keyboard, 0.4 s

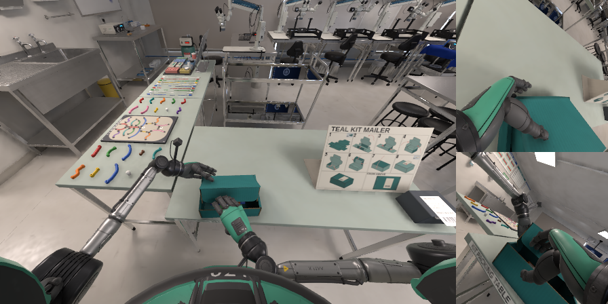R -28 541 216, -36 74 57, -40 -68 62, 57, tips 15 11 124, 21 83 125, 4 83 125, -12 81 121, -27 85 109. L -66 544 378, 90 34 -27, 0 -62 -79, 96, tips 16 12 123, 21 -106 124, 4 -106 125, -13 -107 122, -25 -94 106. Base. Head 0 45. Camera 1426, 0 73 69, 100 0 0

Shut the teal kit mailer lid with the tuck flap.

R> a2 f13 s7 k5 q4 l3 ring 0 2 0 L> f4 s6 i5 thumb -1 -1 0
